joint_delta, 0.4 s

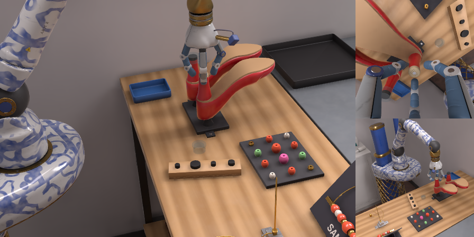R joints 19 29 5 85 -2 67 172, 546 -133 172, 0 2 -100, -99 10 0, 45, tips 0 -31 146, 26 15 146, -27 15 147. Torso joints 479. Camera -219 -1166 857, 46 71 -54, 81 -58 -7

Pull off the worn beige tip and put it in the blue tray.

R500500500501501498499479t500511500i490494500m510494500
